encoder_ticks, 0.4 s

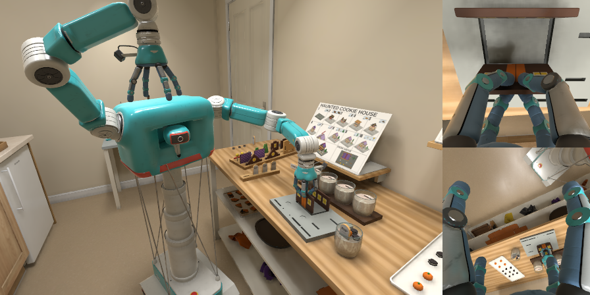R joints 131 62 -82 88 -48 111 151, 372 -196 531, 0 0 -100, 0 100 0, 126, tips 0 -73 123, 72 0 123, 0 72 123, -72 0 123. L joints 66 46 -63 69 -104 85 56, 568 302 87, 3 4 -100, 93 37 4, 10, tips 0 12 123, 12 0 123, 0 -12 122, -11 0 123. Torso joints 466. Base. Camera 992 -479 598, -73 60 -33, 65 76 -5
3539,2751,1119,3044,1504,3306,3763,126,0,-73,123,72,0,123,0,72,123,-72,0,123,2803,2573,1332,2836,867,3018,2687,10,0,12,123,12,0,123,0,-12,122,-11,0,123,466,0,0,2048

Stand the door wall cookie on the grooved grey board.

3539,2751,1119,3045,1504,3305,3763,126,0,-73,123,72,0,123,0,72,123,-72,0,123,2797,2565,1328,2828,862,3009,2685,0,0,9,121,7,1,121,0,-6,120,-5,1,120,466,0,0,2048
